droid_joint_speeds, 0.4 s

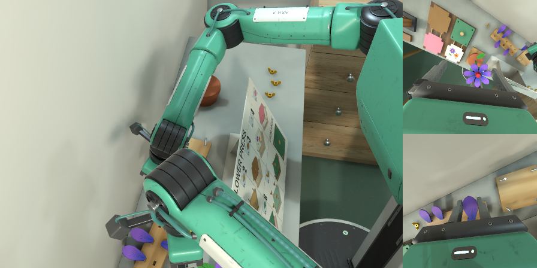R joints 75 29 -94 90 -121 81 -81, 659 -149 132, 26 -17 -95, -54 -84 0, 34. L joints 114 44 -98 95 108 -98 51, 600 243 463, 0 0 -100, 0 -100 0, 110. Torso joints 720. Base. Camera 614 553 1143, -8 -63 -77, -99 13 0

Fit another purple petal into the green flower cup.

[0.11, 0.63, 0.08, 0.51, 0.10, 0.17, 0.19, 1.00, 0.00, 0.00, 0.00, 0.00, 0.00, 0.00, 0.00, 0.00, 0.000, 0.000, 0.000, 0.000]
